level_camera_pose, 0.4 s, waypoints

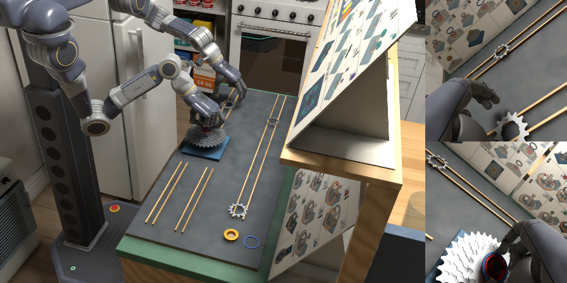R 1 808 1134, -1 100 0, 95 0 -30, 22, tips 17 21 107, 17 72 108, 6 45 65, -10 42 57, -21 41 52. L 81 842 1387, 1 100 -1, -95 2 30, 75, tips 15 -2 124, 24 -92 125, 6 -92 125, -10 -40 66, -21 -39 59. Base. Camera 899, 2 61 80, 100 -3 0
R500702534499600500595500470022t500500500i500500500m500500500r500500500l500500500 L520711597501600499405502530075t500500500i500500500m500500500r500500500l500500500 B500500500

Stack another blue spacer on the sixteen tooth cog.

R500704534499600500595500470022t500499500i500501500r500499500l501499501 Li500501500r500500499l499500500
